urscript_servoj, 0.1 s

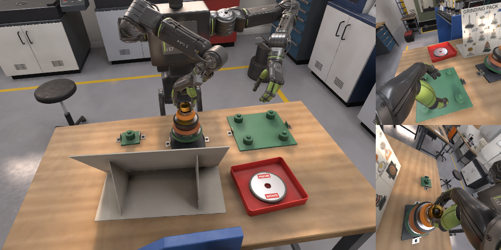R joints 119 -12 -130 61 135 -107 173, 458 -17 194, 0 -1 -100, -49 -87 1, 33, tips 17 22 124, 24 70 125, 6 71 125, -10 43 56, -22 42 51. L joints 70 100 -76 133 81 -38 53, 378 300 156, 5 -47 -88, -100 -10 0, 62, tips 15 -8 124, 24 -85 125, 6 -85 126, -10 -40 66, -21 -40 59. Torso joints 463. Base. Camera 1176 -69 723, -75 6 -66, 12 99 -4
servoj([2.0683, -0.2109, -2.2729, 1.0711, 2.3595, -1.8653, 3.0206]) # right
rq_move(168) # right
set_thumb([0.017, 0.022, 0.124]) # right
set_index([0.024, 0.070, 0.125]) # right
set_middle([0.006, 0.071, 0.125]) # right
set_ring([-0.010, 0.043, 0.056]) # right
set_little([-0.022, 0.042, 0.051]) # right
servoj([1.2139, 1.7479, -1.3280, 2.3179, 1.4055, -0.6666, 0.9183]) # left
rq_move(90) # left
set_thumb([0.015, -0.008, 0.124]) # left
set_index([0.024, -0.085, 0.125]) # left
set_middle([0.006, -0.085, 0.126]) # left
set_ring([-0.010, -0.040, 0.066]) # left
set_little([-0.021, -0.040, 0.059]) # left
set_torso([0.463])
set_base([0.000, 0.000, 0.0000])

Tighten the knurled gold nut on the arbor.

servoj([2.0687, -0.2120, -2.2755, 1.0718, 2.3700, -1.8605, 3.0183]) # right
rq_move(162) # right
set_thumb([0.016, 0.020, 0.124]) # right
set_index([0.024, 0.072, 0.125]) # right
set_middle([0.006, 0.073, 0.125]) # right
set_ring([-0.010, 0.042, 0.056]) # right
servoj([1.2143, 1.7455, -1.3273, 2.3164, 1.4056, -0.6680, 0.9190]) # left
rq_move(91) # left
set_middle([0.006, -0.086, 0.126]) # left
set_ring([-0.009, -0.040, 0.066]) # left
